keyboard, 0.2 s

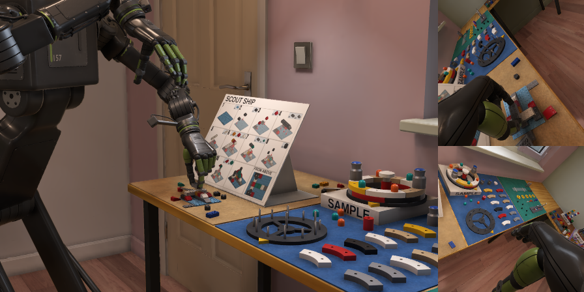R -132 69 1257, 0 100 0, 91 0 -42, 96, tips 15 -12 123, 21 106 124, 4 106 125, -13 107 122, -28 104 102. L -65 367 1512, 1 100 0, -53 0 85, 15, tips 15 -26 124, 15 -67 125, 7 -44 63, -10 -42 56, -22 -41 52. Base. Camera 416, 0 17 98, 100 1 0

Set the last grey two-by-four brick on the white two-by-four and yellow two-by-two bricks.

L> d1 f6 w1 x15
